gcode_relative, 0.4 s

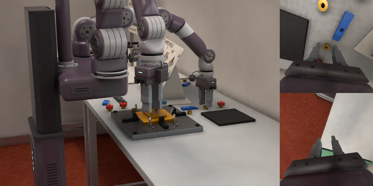R 109 -475 231, 0 -1 -100, 87 49 0, 34. L 586 127 28, 0 0 -100, -16 99 0, 42. Base. Camera -306 -1620 592, 30 92 -26, 95 -32 -1

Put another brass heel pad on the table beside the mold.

T1 G91 G1 X-0.4 Y0.1 Z0.1
T2 G91 G1 X-0.2 Y-0.3 Z-10.3
